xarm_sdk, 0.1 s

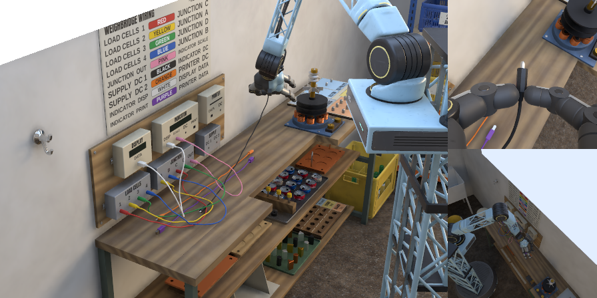R 383 -648 1073, -5 -71 -71, -100 0 6, 5, tips 0 -16 159, 30 100 173, 0 12 161, -30 100 174. Base. Camera 536 1766 2041, 1 -89 -45, -100 -1 1
arm.set_servo_cartesian([382.7, -648.3, 1073.0, 175.1, -44.8, -86.9])
arm.set_gripper_position(25)
arm.move_thumb(0.0, -15.9, 158.9)
arm.move_index(30.3, 100.3, 173.3)
arm.move_middle(0.0, 11.9, 161.0)
arm.move_ring(-30.3, 100.0, 173.9)
base.move(0.0, 0.0, 0.0)

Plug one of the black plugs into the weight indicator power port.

arm.set_servo_cartesian([366.0, -680.1, 1117.1, 174.0, -47.2, -79.1])
arm.set_gripper_position(0)
arm.move_thumb(0.0, 4.1, 144.9)
arm.move_index(30.3, 99.6, 173.6)
arm.move_middle(0.0, -18.1, 138.0)
arm.move_ring(-30.3, 99.4, 174.2)
